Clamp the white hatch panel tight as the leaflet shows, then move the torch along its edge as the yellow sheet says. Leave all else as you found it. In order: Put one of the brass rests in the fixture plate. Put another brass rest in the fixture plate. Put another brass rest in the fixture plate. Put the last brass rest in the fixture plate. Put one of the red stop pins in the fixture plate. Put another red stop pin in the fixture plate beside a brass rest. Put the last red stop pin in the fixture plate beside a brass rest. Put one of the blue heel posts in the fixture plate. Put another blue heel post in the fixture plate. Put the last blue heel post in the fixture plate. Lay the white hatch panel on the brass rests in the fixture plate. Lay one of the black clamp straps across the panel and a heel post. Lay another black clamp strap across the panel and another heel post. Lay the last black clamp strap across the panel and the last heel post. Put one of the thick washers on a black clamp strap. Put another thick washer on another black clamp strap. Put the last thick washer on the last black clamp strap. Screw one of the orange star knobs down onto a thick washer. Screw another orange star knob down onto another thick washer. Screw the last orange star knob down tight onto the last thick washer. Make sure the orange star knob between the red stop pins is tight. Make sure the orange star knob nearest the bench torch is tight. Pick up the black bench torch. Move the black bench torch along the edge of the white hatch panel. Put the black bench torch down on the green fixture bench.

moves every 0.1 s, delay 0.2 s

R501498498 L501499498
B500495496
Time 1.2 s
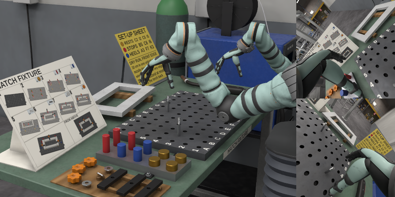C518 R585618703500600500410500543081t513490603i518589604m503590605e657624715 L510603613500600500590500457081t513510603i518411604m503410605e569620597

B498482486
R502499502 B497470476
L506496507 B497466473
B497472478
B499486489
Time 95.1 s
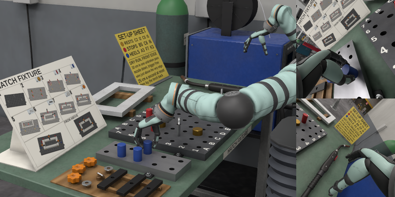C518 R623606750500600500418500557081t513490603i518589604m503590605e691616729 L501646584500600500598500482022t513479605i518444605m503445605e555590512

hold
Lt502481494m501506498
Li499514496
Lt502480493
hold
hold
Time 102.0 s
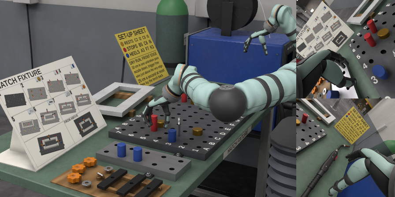C518 R623606750500600500418500557081t513490603i518589604m503590605e691616729 L509634599500600500591500458040t513487604i518435606m503435605e551588517

L461502472500487501500
L464504473499488501500
L468508476
L476515482500498501500
L488521490
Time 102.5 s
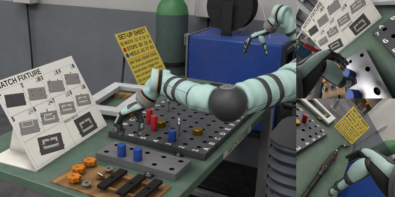C518 R623606750500600500418500557081t513490603i518589604m503590605e691616729 L486635582501600500598499481040t513487604i518435606m503435605e552587516

L497521497
L501517500
L502509500
L501503500
L501500500
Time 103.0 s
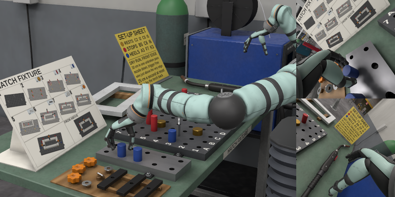C518 R623606750500600500418500557081t513490603i518589604m503590605e691616729 L481645579501600501598500482040t513487604i518435606m503435605e552592517

hold
hold
Lt500494500i500506500m500505500
Lt500488500m500511500
Lt500489500i500506500
Lt500496500i500506500m500505500
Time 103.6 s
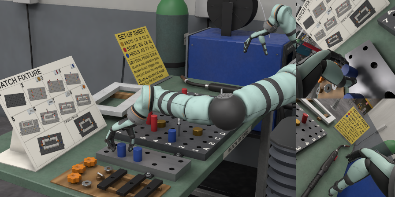C518 R623606750500600500418500557081t513490603i518589604m503590605e691616729 L481646579500600500598500482036t513485604i518437606m503437605e552593517

Li500503500m500499500
Lt501491497i499507498m500502499
Lt502481494i499512496m500505498
Lt501487496i499508497m500504498
L501498499t501490497i500507498m500502499
Lt501488497i500508498m500503499
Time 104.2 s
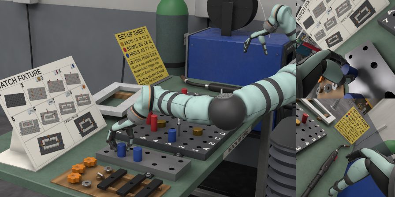C518 R623606750500600500418500557081t513490603i518589604m503590605e691616729 L481646579500600500598500482022t513478604i518443605m503444605e552593517

Lt501486496i500510497
hold
Lt501484496i499512497m500505499
hold
hold
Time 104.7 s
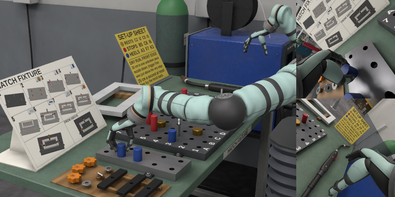C518 R623606750500600500418500557081t513490603i518589604m503590605e691616729 L481646579500600500598500482021t513477604i518443605m503444605e552593517

hold
L501496499
L501493499
L501490500
L502488500
L501485500
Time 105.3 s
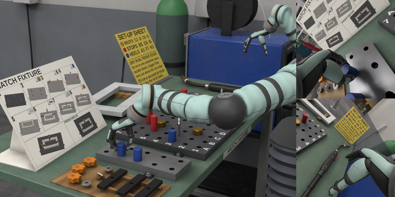C518 R623606750500600500418500557081t513490603i518589604m503590605e691616729 L481645579500600500598500482021t513477604i518443605m503445605e552592517

L501484500t502482494i500513496m501505498
L501488499t502480493i500514495
L501493499m501506498
Li499514496
L501498500t502480493
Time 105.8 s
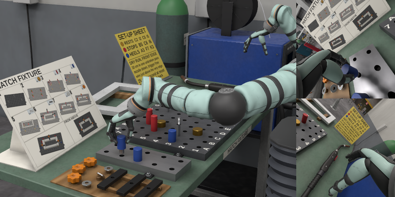C518 R623606750500600500418500557081t513490603i518589604m503590605e691616729 L481639579500600500598500482021t513477604i519443605m503445605e552590517

hold
L501495500
L501488500t502482494
L503479505
L505469513
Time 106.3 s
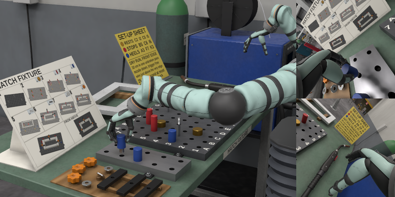C518 R623606750500600500418500557081t513490603i518589604m503590605e691616729 L481638579500600500598500482020t513477604i519443605m504444605e552589517

L508467523t502483495i498513496
L510472533m500505498
L511479537500505500500t502484495i499513496
L511485536500512500500
L512491538500515500500
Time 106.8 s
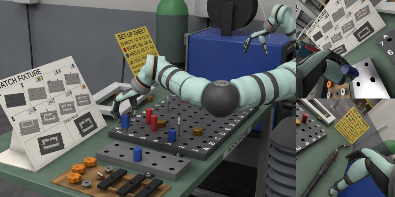C518 R623606750500600500418500557081t513490603i518589604m503590605e691616729 L484624591500600500598500481021t513477604i517443605m503445605e548586522

L514494543500515500500
L515496548500514500500
L515497550501513500500
L515497550501512500500
L516497550501511501500
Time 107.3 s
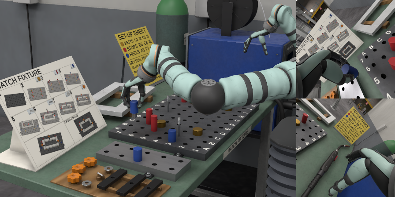C518 R623606750500600500418500557081t513490603i518589604m503590605e691616729 L491621615501600500590499456021t513477604i518443605m503445605e542589535

L516498550501511501500
L516498549500512500500
L515498549500512500500
L515498549501511500500
L515498549501512500500
